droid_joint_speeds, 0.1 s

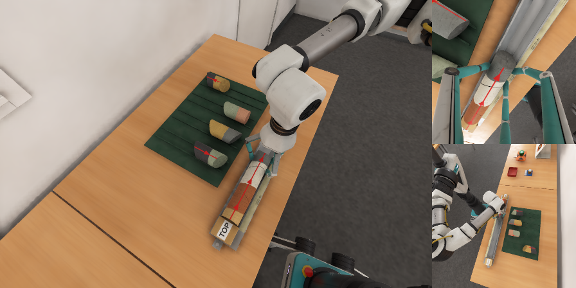R joints 119 66 -118 124 -89 78 63, 410 -245 25, -1 -1 -100, -99 13 1, 46, tips 0 -42 200, 17 16 198, -17 15 198. Torso joints 229. Base. Camera 445 49 584, 21 -46 -86, -92 -39 -1

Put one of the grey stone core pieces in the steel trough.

[0.00, 0.00, 0.00, 0.00, 0.00, 0.00, 0.00, 0.78, 0.000, -0.364, 0.053, 0.198, 0.252, 0.047, -0.210, 0.271, 0.055, 0.000, 0.000, 0.000, 0.00]
